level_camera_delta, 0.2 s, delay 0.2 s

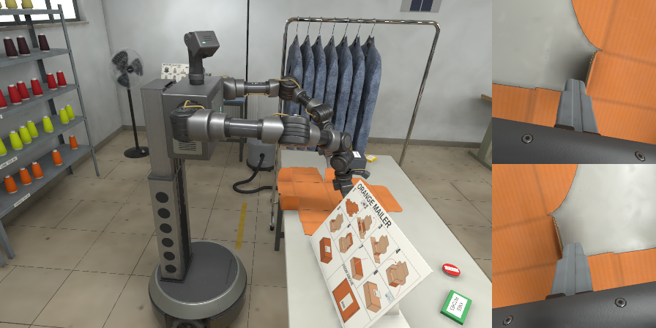R 438 716 1076, 26 96 6, -3 7 -100, 0. L 445 717 1395, 25 97 -7, -2 -7 -100, 0. Base. Camera 795, 1 45 89, 100 -2 0

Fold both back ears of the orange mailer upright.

R503514559509500500500 L499515440490500500501 B500500500
